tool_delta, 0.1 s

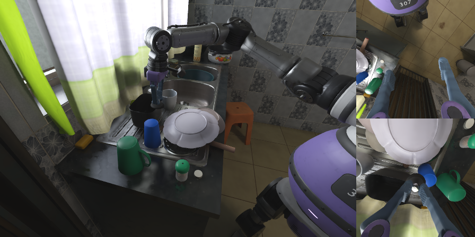R -68 320 547, -5 100 1, -28 0 -96, 16. L 302 155 110, 0 100 0, 50 0 -87, 100. Camera 510, 2 60 80, 100 -4 0

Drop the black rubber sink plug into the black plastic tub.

R463467504501498500495 L500500500
